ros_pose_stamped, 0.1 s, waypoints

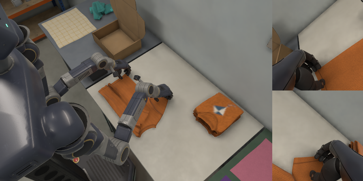R 537 -52 23, 0 0 -100, 100 0 0, 33, tips 15 23 124, 21 70 125, 4 71 125, -13 72 122, -27 74 109. L 467 202 26, 0 0 -100, -100 0 0, 28, tips 15 -26 125, 21 -68 125, 4 -68 125, -13 -69 122, -28 -71 109. Base. Camera 126 -515 1046, 27 48 -83, 80 -60 -8
right_pose: {position: {x: 0.5368, y: -0.0524, z: 0.0232}, orientation: {x: -0.707, y: -0.708, z: 0.002, w: 0.000}}
right_gripper: {position: 0.0328}
right_thumb: {thumb_x: 0.0153, thumb_y: 0.0228, thumb_z: 0.1239}
right_index: {index_x: 0.0209, index_y: 0.0704, index_z: 0.1252}
right_middle: {middle_x: 0.0040, middle_y: 0.0708, middle_z: 0.1252}
right_ring: {ring_x: -0.0128, ring_y: 0.0716, ring_z: 0.1217}
right_little: {little_x: -0.0273, little_y: 0.0739, little_z: 0.1095}
left_pose: {position: {x: 0.4671, y: 0.2023, z: 0.0261}, orientation: {x: 0.707, y: -0.707, z: 0.002, w: 0.001}}
left_gripper: {position: 0.0277}
left_thumb: {thumb_x: 0.0153, thumb_y: -0.0256, thumb_z: 0.1245}
left_index: {index_x: 0.0210, index_y: -0.0684, index_z: 0.1252}
left_middle: {middle_x: 0.0043, middle_y: -0.0683, middle_z: 0.1250}
left_ring: {ring_x: -0.0126, ring_y: -0.0690, ring_z: 0.1217}
left_little: {little_x: -0.0280, little_y: -0.0712, little_z: 0.1095}
base: {forward: 0.0000, left: 0.0000, turn_left: 0.000}

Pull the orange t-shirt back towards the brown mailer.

right_pose: {position: {x: 0.5361, y: -0.0534, z: 0.0112}, orientation: {x: -0.704, y: -0.710, z: 0.000, w: -0.002}}
right_gripper: {position: 0.0325}
right_thumb: {thumb_x: 0.0154, thumb_y: 0.0226, thumb_z: 0.1240}
right_index: {index_x: 0.0208, index_y: 0.0704, index_z: 0.1250}
right_middle: {middle_x: 0.0040, middle_y: 0.0710, middle_z: 0.1248}
right_little: {little_x: -0.0273, little_y: 0.0737, little_z: 0.1095}
left_pose: {position: {x: 0.4645, y: 0.2022, z: 0.0140}, orientation: {x: 0.707, y: -0.707, z: 0.003, w: 0.001}}
left_gripper: {position: 0.0285}
left_thumb: {thumb_x: 0.0154, thumb_y: -0.0248, thumb_z: 0.1238}
left_index: {index_x: 0.0209, index_y: -0.0686, index_z: 0.1252}
left_middle: {middle_x: 0.0045, middle_y: -0.0685, middle_z: 0.1250}
left_ring: {ring_x: -0.0126, ring_y: -0.0689, ring_z: 0.1218}
left_little: {little_x: -0.0279, little_y: -0.0712, little_z: 0.1095}
base: {forward: 0.0000, left: 0.0000, turn_left: -0.001}
